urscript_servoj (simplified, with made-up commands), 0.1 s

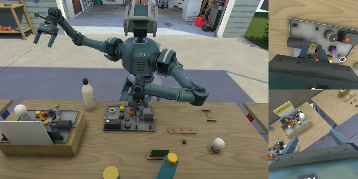R joints 109 85 -58 100 -88 94 -169, 426 -467 408, 72 7 -69, 10 -100 0, 110. L joints 82 51 -82 124 -93 94 98, 368 176 82, 0 0 -100, 43 -90 0, 31. Torso joints 320. Base. Camera 917 448 743, -69 -38 -61, -49 87 2
right: servoj([1.8995, 1.4783, -1.0131, 1.7389, -1.5309, 1.6339, -2.9528])
right: rq_move(0)
left: servoj([1.4362, 0.8814, -1.4360, 2.1634, -1.6265, 1.6486, 1.7177])
left: rq_move(183)
set_torso([0.320])
set_base([0.000, 0.000, 0.0000])

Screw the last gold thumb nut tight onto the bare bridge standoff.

right: servoj([1.8975, 1.4813, -1.0146, 1.7419, -1.5301, 1.6307, -2.9525])
left: servoj([1.4234, 0.8837, -1.4248, 2.1687, -1.6375, 1.6507, 2.1987])
set_torso([0.321])
set_base([0.000, 0.000, 0.0001])
